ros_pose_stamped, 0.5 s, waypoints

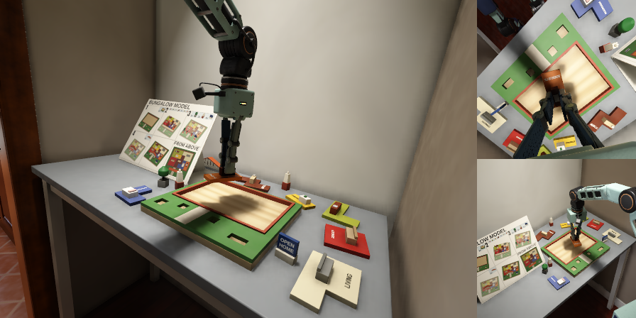R 602 49 132, -1 -1 -100, 20 98 -1, 15. Base. Camera 255 -361 283, 66 71 -24, 74 -66 10
pose: {position: {x: 0.6017, y: 0.0493, z: 0.1321}, orientation: {x: -0.103, y: -0.995, z: 0.004, w: 0.002}}
gripper: {position: 0.0150}
base: {forward: 0.0000, left: 0.0000, turn_left: 0.000}

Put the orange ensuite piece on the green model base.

pose: {position: {x: 0.6287, y: -0.0426, z: 0.1110}, orientation: {x: 0.081, y: -0.997, z: 0.004, w: 0.001}}
gripper: {position: 0.0000}
